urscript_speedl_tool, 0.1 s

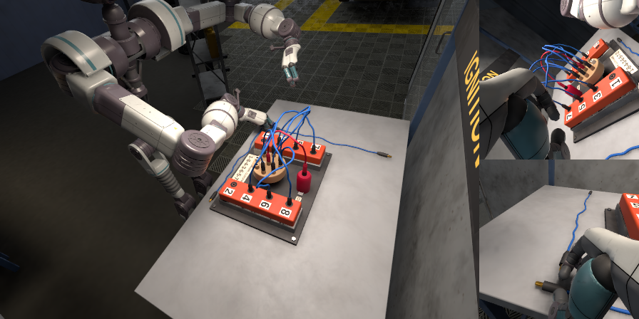R 17 792 1033, 22 88 42, 88 0 -47, 6, tips 24 39 133, 27 77 135, 9 54 92. L 179 566 1004, 25 90 -36, 29 29 91, 6, tips 24 -39 133, 26 -77 135, 9 -54 93. Base. Camera 807, -10 70 70, 99 14 0

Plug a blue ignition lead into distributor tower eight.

speedl(in_tool([-0.008, -0.002, 0.051, 0.00, 0.00, 0.00]), a=5) # right
rq_move(242) # right
set_thumb([0.000, 0.000, 0.000]) # right
set_index([0.000, 0.000, 0.000]) # right
set_middle([0.000, 0.000, 0.000]) # right
speedl(in_tool([0.000, 0.000, 0.000, 0.00, 0.00, 0.00]), a=5) # left
rq_move(242) # left
set_thumb([0.000, 0.000, 0.000]) # left
set_index([0.000, 0.000, 0.000]) # left
set_middle([0.000, 0.000, 0.000]) # left
set_base([0.000, 0.000, 0.00])
